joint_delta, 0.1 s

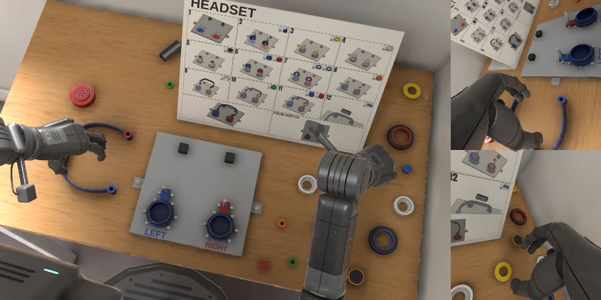R joints 12 19 4 115 -6 -98 39, 437 -380 95, 0 0 -100, 71 -70 0, 51, tips 15 14 124, 24 80 125, 6 80 125, -10 40 66, -22 39 60. L joints 17 55 -33 131 53 -65 3, 338 170 102, 0 0 -100, -65 76 0, 61, tips 15 -9 125, 24 -85 126, 6 -84 126, -10 -40 66, -21 -39 60. Torso joints 303. Base. Camera 55 -177 1083, 35 7 -93, 21 -98 1

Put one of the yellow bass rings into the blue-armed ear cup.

R475493499477492546511500t500499500i500500500m500501500r500500500l500500500 L500500500500500500500501t500500500i500500500m500500500r500500500l500500500
